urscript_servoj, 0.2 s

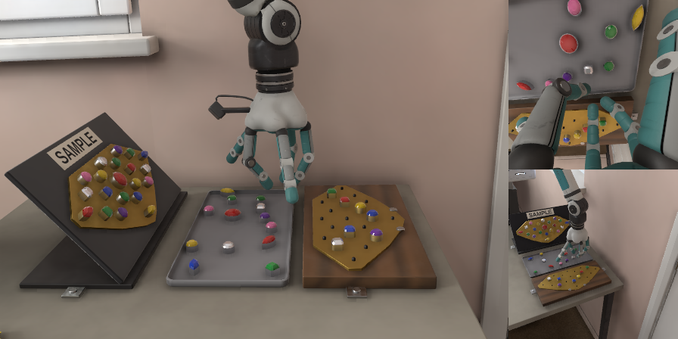R joints -27 59 89 0 32 -2, 570 264 801, 1 0 -100, 87 49 1, 23, tips 0 -20 147, 113 -37 129, 12 16 146, -12 16 147, -109 -35 133. Torso joints 758. Base. Camera 598 -587 1100, -8 95 -31, 100 6 -5
servoj([-0.4772, 1.0257, 1.5532, -0.0045, 0.5548, -0.0278])
rq_move(217)
set_thumb([0.000, -0.020, 0.147])
set_index([0.113, -0.037, 0.129])
set_middle([0.012, 0.016, 0.146])
set_ring([-0.012, 0.016, 0.147])
set_little([-0.109, -0.035, 0.133])
set_torso([0.758])
set_base([0.000, 0.000, 0.0000])

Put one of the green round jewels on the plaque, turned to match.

servoj([-0.5406, 0.9846, 1.6555, 0.0000, 0.4973, 0.1881])
set_index([0.112, -0.037, 0.130])
set_middle([0.012, 0.016, 0.147])
set_little([-0.112, -0.036, 0.130])
set_base([0.000, 0.000, 0.0001])
